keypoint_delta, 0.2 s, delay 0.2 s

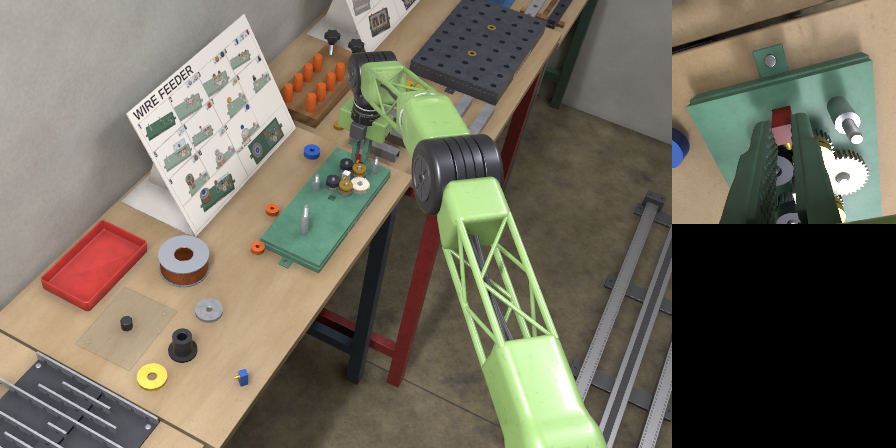R 176 1310 1456, 0 100 0, 88 0 -47, 13. Base. Camera 1352, 7 72 69, 100 -9 0

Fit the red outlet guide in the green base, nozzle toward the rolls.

R500502500491500505509500495 B500500500
